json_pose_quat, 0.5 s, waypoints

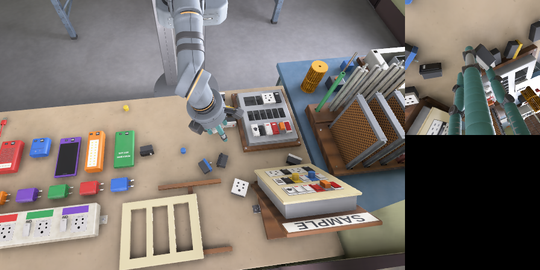R 668 77 57, -11 29 -95, -94 -35 0, 52. Base. Camera 1081 -36 773, -49 7 -87, 13 99 1
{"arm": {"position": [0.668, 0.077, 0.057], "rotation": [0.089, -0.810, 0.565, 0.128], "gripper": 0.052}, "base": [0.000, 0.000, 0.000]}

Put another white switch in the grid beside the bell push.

{"arm": {"position": [0.673, 0.158, 0.099], "rotation": [0.409, -0.869, 0.237, 0.147], "gripper": 0.043}}
